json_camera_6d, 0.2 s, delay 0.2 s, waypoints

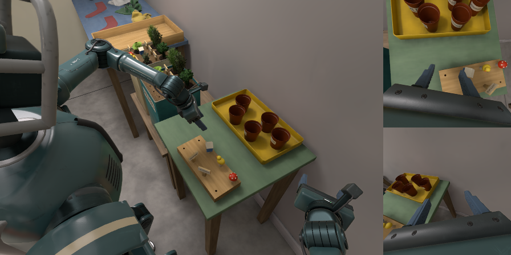R 352 162 590, 48 -24 84, 84 39 -37, 82. L 40 -25 855, 49 51 70, 17 74 -66, 59. Base. Camera 770, -5 -66 -75
{"right": {"position": [0.352, 0.162, 0.590], "rotation": [0.239, -0.888, -0.392, 0.843, 0.390, -0.369], "gripper": 0.082}, "left": {"position": [0.040, -0.025, 0.855], "rotation": [0.855, -0.438, -0.275, 0.166, 0.737, -0.656], "gripper": 0.059}, "base": [0.000, 0.000, 0.000]}

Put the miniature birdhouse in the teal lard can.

{"right": {"position": [0.352, 0.161, 0.589], "rotation": [0.242, -0.887, -0.395, 0.840, 0.395, -0.373], "gripper": 0.082}, "left": {"position": [0.066, 0.034, 0.816], "rotation": [0.856, -0.400, -0.329, 0.095, 0.745, -0.660], "gripper": 0.059}, "base": [0.000, 0.000, 0.000]}
